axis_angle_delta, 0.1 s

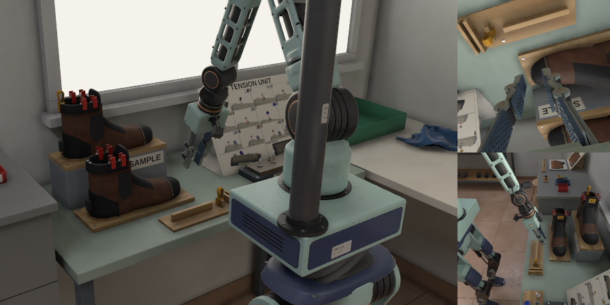R 507 -11 161, 38 2 -92, -4 100 1, 29. Base. Camera -682 748 757, 74 -55 -38, -58 -81 3

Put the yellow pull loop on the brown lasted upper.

position: -2.1 -3.8 -2.4; rotation: -0.21 0.98 -0.04 0.5
base: 0.0 0.0 0.0
